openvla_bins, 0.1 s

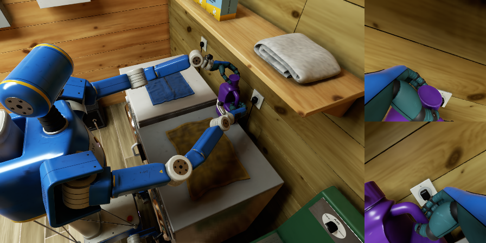R 292 -94 1122, 7 -52 85, 100 4 -5, 20, tips 15 30 124, 21 65 125, 4 65 125. L 267 -221 1082, 60 80 -3, -72 52 -46, 50, tips 14 -14 124, 20 -79 125, 4 -79 125. Base. Camera 942, -1 -66 -75

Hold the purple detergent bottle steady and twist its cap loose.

128 128 128 128 128 128 14 128 128 128 128 128 128 128 128 128 127 128 128 128 112 112 95 128 128 128 128 128 128 128 128 128 128 128 128
